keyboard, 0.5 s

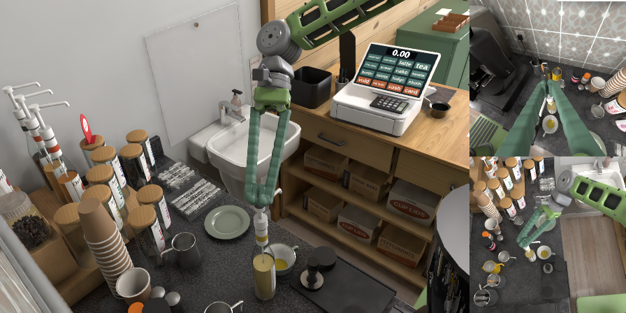R 4 510 535, -21 70 -69, -96 0 28, 0. Camera 844, -5 61 79, 100 9 0

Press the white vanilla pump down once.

> r39
